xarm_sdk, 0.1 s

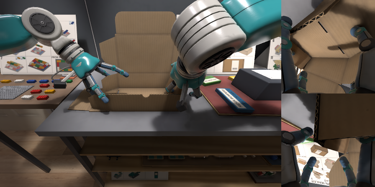R 464 -144 70, 66 -27 -70, 72 48 50, 72, tips 0 -43 123, 44 0 123, 0 42 123, -43 0 123. L 467 109 50, 2 -59 -81, -14 80 -59, 118, tips 0 58 126, 79 0 120, 0 -74 123, -75 0 122. Base. Head 0 36. Camera 163 0 241, 81 0 -58, 0 -100 0
right.set_servo_cartesian([464.1, -143.7, 70.1, 144.7, 30.9, 103.5])
right.set_gripper_position(484)
right.move_thumb(0.0, -43.0, 123.2)
right.move_index(44.0, 0.0, 123.2)
right.move_middle(0.0, 42.2, 123.2)
right.move_ring(-42.9, 0.0, 123.1)
left.set_servo_cartesian([467.3, 108.9, 50.4, -144.0, -3.7, -172.8])
left.set_gripper_position(799)
left.move_thumb(0.0, 57.6, 126.0)
left.move_index(78.7, 0.0, 120.3)
left.move_middle(0.0, -74.3, 122.5)
left.move_ring(-75.1, 0.0, 121.9)
base.move(0.0, 0.0, 0.0)
head.move(0.1, 35.5)

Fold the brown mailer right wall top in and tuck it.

right.set_servo_cartesian([465.6, -143.7, 61.8, 144.9, 31.1, 103.8])
right.set_gripper_position(487)
right.move_thumb(0.0, -43.9, 123.6)
right.move_index(37.0, 0.0, 122.2)
right.move_middle(0.0, 42.1, 123.3)
right.move_ring(-42.9, 0.0, 123.0)
left.set_servo_cartesian([465.0, 110.7, 35.7, -143.4, -4.7, -172.4])
left.set_gripper_position(850)
left.move_thumb(0.0, 73.8, 121.9)
left.move_index(73.0, 0.0, 122.1)
left.move_middle(0.0, -74.2, 122.6)
left.move_ring(-73.1, 0.0, 122.8)
base.move(0.2, 0.0, 0.0)
